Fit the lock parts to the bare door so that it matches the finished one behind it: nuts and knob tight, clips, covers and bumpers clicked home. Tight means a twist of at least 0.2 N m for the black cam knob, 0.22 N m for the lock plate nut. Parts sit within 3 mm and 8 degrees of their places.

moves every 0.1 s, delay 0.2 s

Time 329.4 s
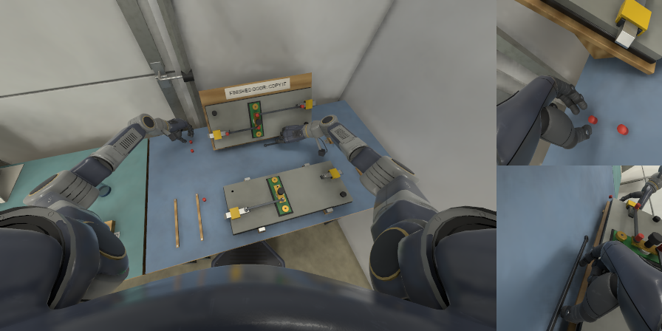C560 R547664384486581557403500476049t515503625i515591625m506544574r490540566l479539560e591593294 L426656382505600507449508414024t515473625i524434625m506434625r490460566l479461560e394589283 E500560

R503500487
R503499488
R503499488
R503500488
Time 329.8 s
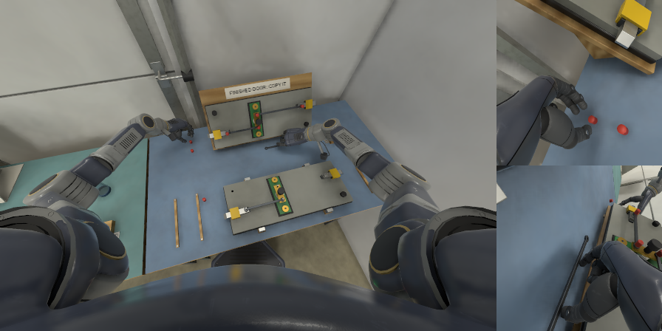C560 R548664380486581557403500476049t515503625i515591625m506544574r490540566l479539560e595594289 L426656382505600507449508414024t515473625i524434625m506434625r490460566l479461560e394588283 E500560

R502500488
R502499492
R501499496
R499497500
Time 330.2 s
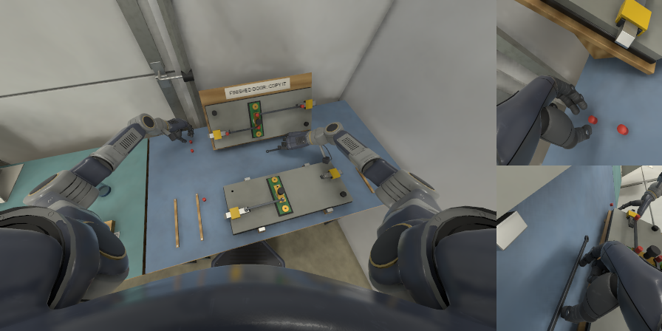C560 R549664375486581557403500476049t515503625i515591625m506544574r490540566l479539560e598595285 L426656382505600507449508414024t515473625i524434625m506434625r490460566l479461560e394588283 E500560

R499495502
R500490502
R500486500
R500489499
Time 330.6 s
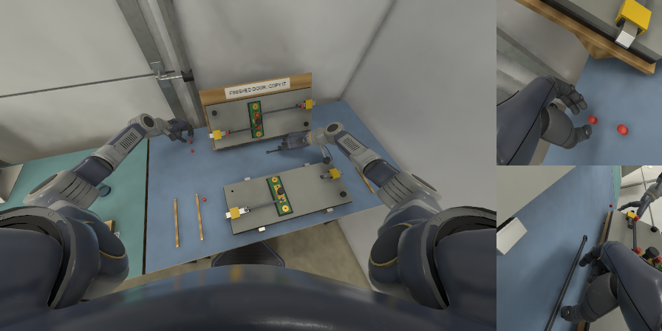C560 R549663375486581557403500476049t515503625i515591625m506544574r490540566l479539560e599594285 L426656382505600507449508414024t515473625i524434625m506434625r490460566l479461560e394588283 E500560

hold
hold
hold
hold
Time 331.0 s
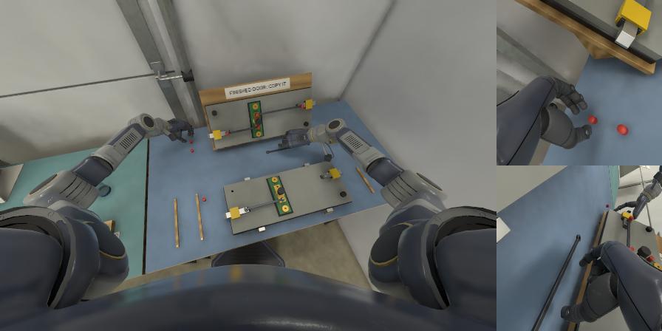C560 R549660376486581557403500476049t515503625i515591625m506544574r490540566l479539560e600593285 L426656382505600507449508414024t515473625i524434625m506434625r490460566l479461560e394588283 E500560

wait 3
R501494499494508507500t501502498i500494493e501497501
R501488499487516514500t502509491i501488482
R502489499483522517500t501512483i501489483
R501494498480526519500i501491489
R501497498479528519500t500509489i501490497e502504494
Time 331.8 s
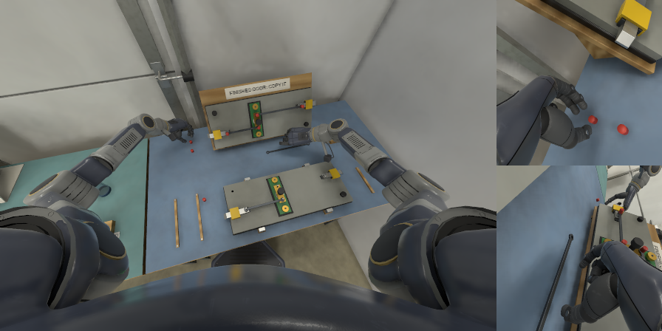C560 R549657375483586549401485493037t516510620i516580614m506544574r490540566l479539560e601593284 L426656382505600507449508414024t515473625i524434625m506434625r490460566l479461560e394589283 E500560

R501497499478528517500t500510496i501488500
R501498499477528515500t501510499i501489500
R501499499476529513500t501510500i501495500
R501500499475530511500i500497500e510484504
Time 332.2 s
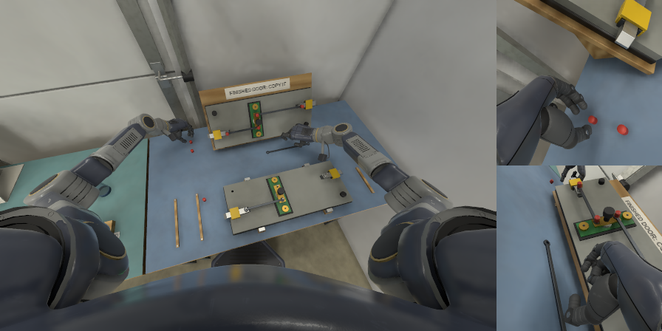C560 R549656375475593527416465542019t517522606i517568608m506544574r490540566l479539560e602594281 L426656382505600507449508414024t515473625i524434625m506434625r490460566l479461560e394589283 E500560

R501501499475530509500t500502500i500499500
R501504499474530507500t499495499i500496499m500500499r500500499l500500499
R500507499475528506500t500498500i500499500m499500500r499500500l500501500e502463527
R500513499482521503500t500500499i500498499r500500499e495474524
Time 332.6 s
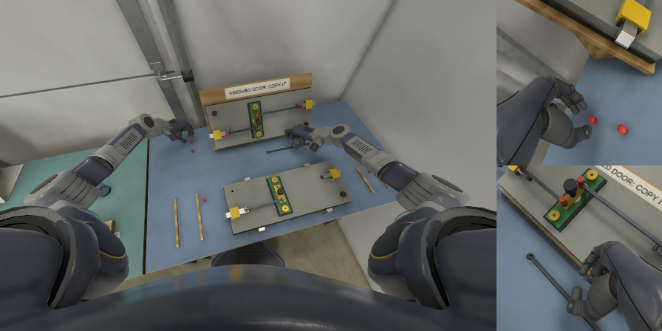C560 R550657374467594504450479584010t517529607i518564608m507544574r490540566l479539560e607584285 L426656382505600507449508414024t515473625i524434625m506434625r490460566l479461560e394589283 E500560

R501516499489513501500t501505499i501497499m500500499r500500499l500500499
R500511499495506501500t500501500i500501500m500500501r501500500l500499500
Rt500502499i500498499m500500499l500500499
Rt500501501i499503501m500500501r500500501l500500501
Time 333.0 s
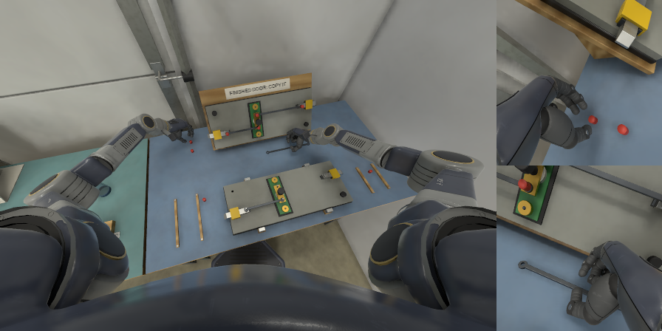C560 R550663373462592491476500597008t517529606i518561607m506544573r490540565l479539559e605578291 L426656382505600507449508414024t515473625i524434625m506434625r490460566l479461560e394589283 E500560

hold
R501500499
R501504499500499499500
R501508500
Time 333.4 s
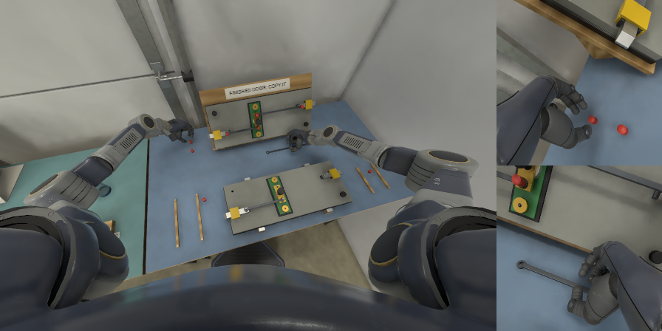C560 R550664373462592491476500597008t517530606i518563608m506544574r490540566l478539560e605579291 L426656382505600507449508414024t515473625i524434625m506434625r490460566l479461560e394589283 E500560

R500510499
R500510499
R500508499
R500505499
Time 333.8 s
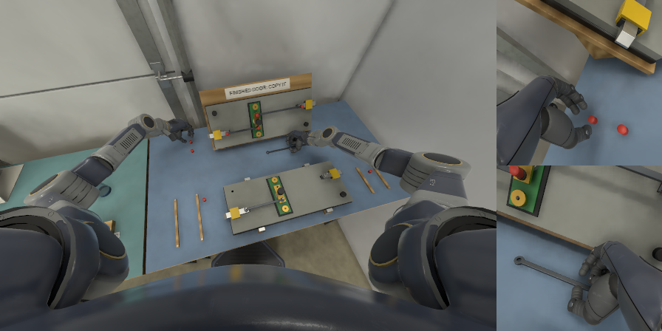C560 R550667373462592490475500597008t517531607i518564608m506544574r490540566l478539560e603582291 L426656382505600507449508414024t515473625i524434625m506434625r490460566l479461560e394589283 E500560

R500502499
hold
hold
Rt500505500i501495500
